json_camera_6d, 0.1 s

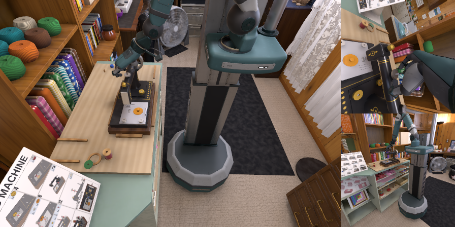R -196 -171 821, -20 41 89, -86 36 -36, 23, tips 17 20 107, 17 71 108, 6 44 72. Base. Camera 1606, 2 -66 -75
{"arm": {"position": [-0.196, -0.171, 0.821], "rotation": [0.468, 0.839, -0.278, -0.861, 0.362, -0.358], "gripper": 0.023, "thumb": [0.017, 0.020, 0.107], "index": [0.017, 0.071, 0.108], "middle": [0.006, 0.044, 0.072]}, "base": [0.000, 0.000, 0.000]}

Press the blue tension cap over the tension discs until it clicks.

{"arm": {"position": [-0.196, -0.171, 0.821], "rotation": [0.467, 0.840, -0.277, -0.862, 0.361, -0.357], "gripper": 0.021, "thumb": [0.017, 0.022, 0.106], "index": [0.017, 0.072, 0.108], "middle": [0.006, 0.044, 0.073]}, "base": [0.000, 0.000, 0.000]}
